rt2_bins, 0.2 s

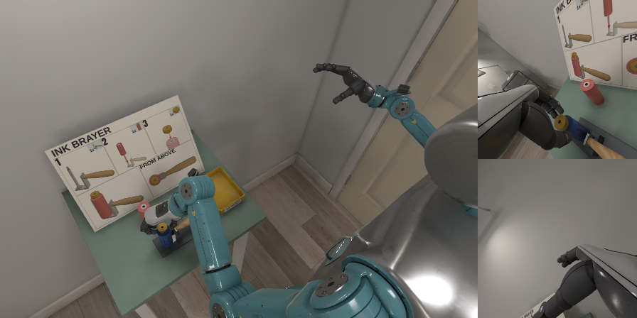R 466 -191 419, 30 95 4, 93 -30 19, 96, tips 15 -12 123, 21 106 124, 4 106 125. L 492 352 124, 0 0 -100, -40 -92 0, 35, tips 15 -22 124, 24 -71 125, 6 -72 126. Base. Camera 77 450 976, 45 -40 -80, -60 -80 6

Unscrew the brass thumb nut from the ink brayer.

0 128 128 128 128 128 128 0 128 128 128 128 128 128 128 128 128 128 129 127 127 129 51 161 128 128 128 128 128 128 128 128 128 128 128 128
